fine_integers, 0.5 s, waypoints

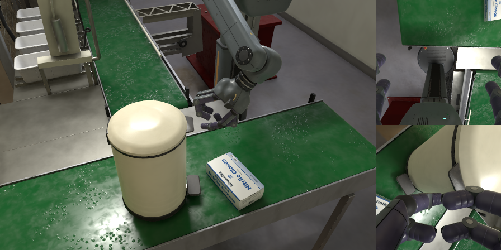R 652 -549 1204, -15 -56 -81, -59 -61 53, 0, tips 0 0 176, 22 14 130, -22 13 130, -22 -13 130. L 453 -23 1556, 0 0 -100, 0 -100 0, 151, tips 22 88 176, 22 -88 176, -22 -88 176, -22 88 176. Camera 1318 -864 1864, -69 27 -67, 36 93 0
65191,-54934,120423,23733,-8545,648,0,45,-16,17604,2211,1376,13021,-2211,1325,12968,-2211,-1326,12972,45282,-2301,155550,31416,1,-6,15130,2211,8759,17590,2211,-8761,17588,-2211,-8763,17588,-2211,8767,17586

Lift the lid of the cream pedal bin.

64466,-58033,118780,23666,-8511,769,0,53,33,17623,2211,1328,12980,-2211,1338,12960,-2211,-1339,12964,45227,-2294,155571,31415,2,-6,15130,2211,8759,17590,2211,-8761,17588,-2211,-8763,17588,-2211,8767,17586
